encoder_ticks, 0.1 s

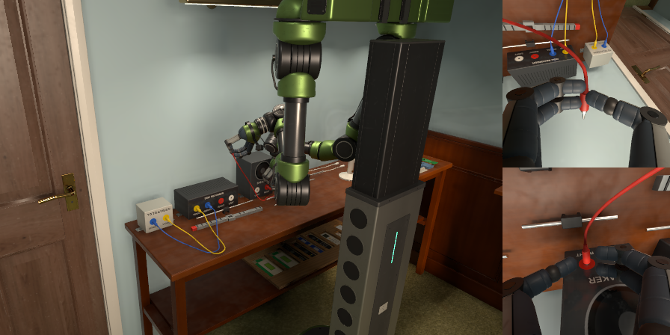R joints -18 10 78 -34 -90 -69, 546 -122 72, 17 14 -98, -3 99 13, 20, tips 0 -19 130, 12 18 131, -12 18 130. L joints -36 -14 134 -81 -112 -86, 400 221 335, 50 40 -77, -6 90 43, 1, tips 0 8 126, 12 -9 130, -12 -12 130. Torso joints 789. Base. Camera -716 1005 820, 73 -58 -37, -61 -79 2
1843,2166,2934,1666,1027,1265,20,0,-19,130,12,18,131,-12,18,130,1639,1888,3577,1131,779,1068,1,0,8,126,12,-9,130,-12,-12,130,789,0,0,2048

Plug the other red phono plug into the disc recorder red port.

1836,2076,3122,1649,951,1242,20,0,-19,130,12,18,131,-12,18,130,1682,1878,3553,1258,779,1057,0,0,-12,109,12,10,117,-12,10,117,789,0,0,2048
